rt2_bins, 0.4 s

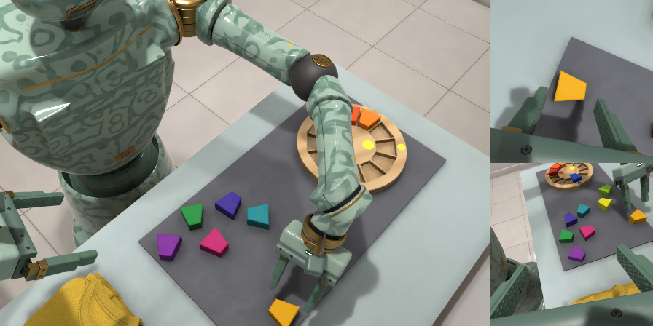R 444 -187 1012, 8 77 -63, 100 -6 5, 110. L 693 46 837, 14 -51 -85, -96 -27 0, 60. Base. Camera 825 -171 1600, -43 36 -83, 64 77 0

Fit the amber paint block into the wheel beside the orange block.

0 128 128 128 128 128 128 0 129 123 120 128 128 128 116 128 128 128
